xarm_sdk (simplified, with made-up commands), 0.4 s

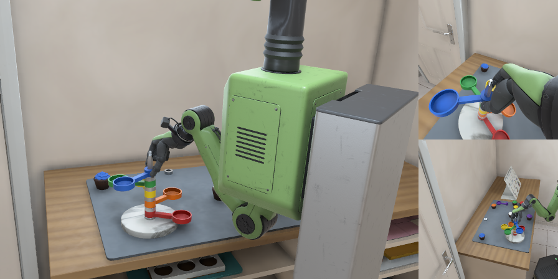R 491 -141 182, 20 35 -91, 88 -48 1, 17, tips 15 25 124, 15 69 126, 6 45 63, -10 43 56. Base. Camera -273 657 671, 55 -77 -34, -80 -59 5
arm.set_servo_cartesian([491.2, -141.3, 182.1, 179.5, -24.1, 61.3])
arm.set_gripper_position(149)
arm.move_thumb(14.7, 24.7, 124.2)
arm.move_index(15.4, 68.6, 125.7)
arm.move_middle(6.2, 44.6, 62.7)
arm.move_ring(-9.9, 43.5, 55.7)
base.move(0.0, 0.0, 0.0)

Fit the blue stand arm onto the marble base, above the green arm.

arm.set_servo_cartesian([491.2, -141.0, 182.1, 179.5, -24.0, 61.2])
arm.set_gripper_position(294)
arm.move_thumb(14.9, 12.8, 124.2)
arm.move_index(15.7, 80.8, 125.7)
arm.move_middle(6.2, 44.1, 68.3)
arm.move_ring(-9.9, 42.0, 60.2)
